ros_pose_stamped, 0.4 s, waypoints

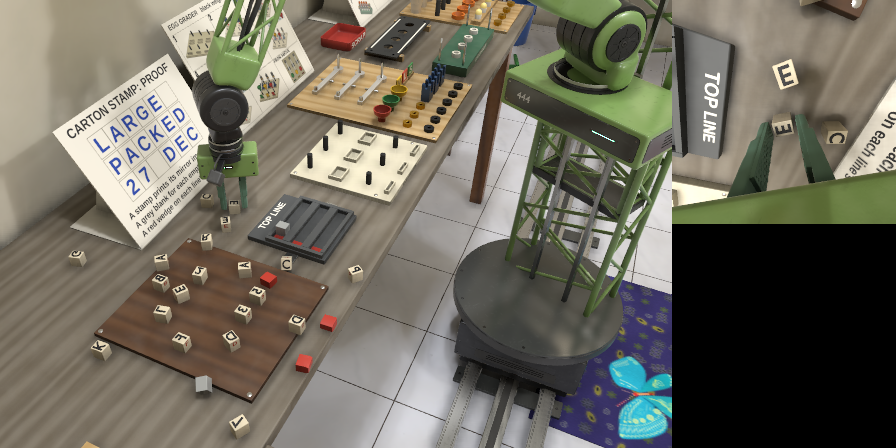R 834 -242 831, 0 0 -100, 86 -50 0, 30. Base. Camera 1262 670 1611, -46 -61 -64, -80 60 0
pose: {position: {x: 0.8339, y: -0.2417, z: 0.8309}, orientation: {x: -0.867, y: -0.498, z: 0.001, w: 0.000}}
gripper: {position: 0.0300}
base: {forward: 0.0000, left: 0.0000, turn_left: 0.000}

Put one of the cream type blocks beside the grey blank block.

pose: {position: {x: 0.8339, y: -0.2419, z: 0.8295}, orientation: {x: -0.867, y: -0.498, z: 0.001, w: 0.000}}
gripper: {position: 0.0110}
